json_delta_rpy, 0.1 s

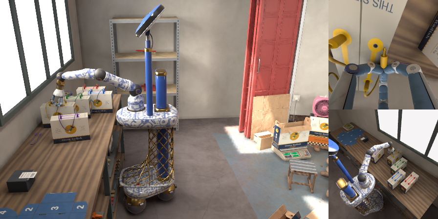R 699 85 195, 22 8 -97, 19 97 12, 0, tips 0 -8 133, 7 5 134, -3 2 133. Base. Camera -75 2396 1039, -4 -93 -36, -100 5 -1

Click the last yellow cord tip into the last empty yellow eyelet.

{"arm": {"position": {"x": 0.1, "y": -0.7, "z": 4.0}, "index": {"index_x": 2.1, "index_y": 1.0, "index_z": 1.5}, "middle": {"middle_x": -2.6, "middle_y": 1.0, "middle_z": 1.7}}}
